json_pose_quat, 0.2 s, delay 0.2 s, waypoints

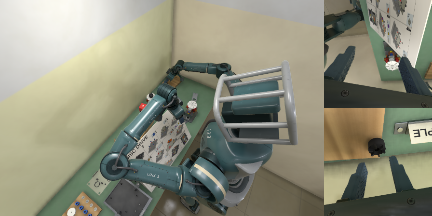R 676 -329 71, 48 15 -87, -29 96 0, 37. L 299 45 332, -7 -28 -96, 97 -25 0, 72. Base. Camera 66 405 958, 40 -44 -80, -75 -66 -1
{"right": {"position": [0.676, -0.329, 0.071], "rotation": [0.257, -0.142, 0.955, 0.038], "gripper": 0.037}, "left": {"position": [0.299, 0.045, 0.332], "rotation": [0.089, 0.782, 0.606, -0.116], "gripper": 0.072}, "base": [0.000, 0.000, 0.000]}

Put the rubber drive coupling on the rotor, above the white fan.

{"right": {"position": [0.676, -0.327, 0.053], "rotation": [0.250, -0.142, 0.957, 0.037]}, "left": {"position": [0.299, 0.045, 0.333], "rotation": [0.085, 0.782, 0.608, -0.110]}}
